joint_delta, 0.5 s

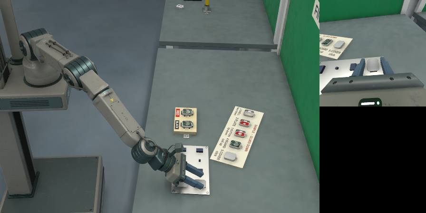R joints 56 77 12 48 -114 -31 -102, 675 -560 34, 83 -10 -55, -13 -99 0, 45. Torso joints 524. Camera 493 -1566 1101, 4 80 -60, 100 -5 0

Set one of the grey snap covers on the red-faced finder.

R499509501494503501495500
